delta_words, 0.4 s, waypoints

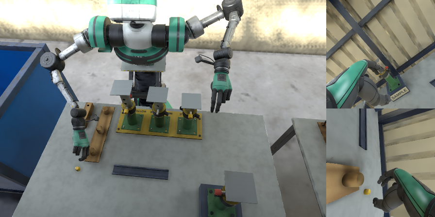R -448 990 418, -41 77 -49, 64 -14 -76, 40, tips 15 19 124, 23 75 125, 7 74 126, -10 41 66, -21 39 60. L 205 681 505, -7 88 -48, 13 48 87, 66, tips 15 -6 124, 24 -87 125, 6 -88 125, -10 -40 66, -21 -39 60. Base. Camera 1074, -1 81 58, 100 1 0

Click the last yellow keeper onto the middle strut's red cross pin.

R left 27 down 19 near 40 tipaway 6 ccw 1 tipleft 4 open 1t500500501r500500499l501500500 L right 0 open 1t500500500i500500500m500500500r500500501l500500500 B500500500
